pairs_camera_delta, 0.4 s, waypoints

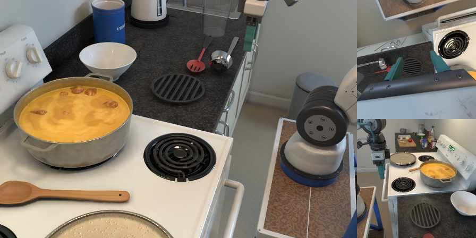R 192 -211 1098, -6 80 60, -29 56 -78, 70. Camera 735, 5 -80 -59

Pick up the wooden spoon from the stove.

position x=-107 y=+90 z=-63 rotation rx=+1.2 ry=-8.9 rz=+2.1 grip=-15
